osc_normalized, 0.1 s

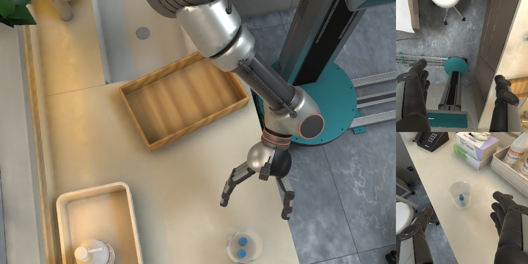R 507 -473 165, 67 -36 -65, -49 -87 -3, 117, tips 0 -68 145, 23 66 147, 0 66 147, -23 66 147. L 479 -74 371, 0 0 -100, 0 -100 0, 126, tips 0 76 145, 23 -74 147, 0 -74 147, -23 -74 147. Camera 630 -630 1105, -31 7 -95, 22 98 0

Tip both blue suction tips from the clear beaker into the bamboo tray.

[0.015, -0.005, -0.017, -0.021, 0.005, 0.036, -0.85, 0.000, 0.000, 0.000, 0.000, 0.000, 0.000, 0.000, 0.000, 0.000, 0.000, 0.000, 0.000, 0.000, 0.000, 0.000, 0.000, 0.000, 0.000, -1.00, 0.000, 0.000, 0.000, 0.000, 0.000, 0.000, 0.000, 0.000, 0.000, 0.000, 0.000, 0.000]
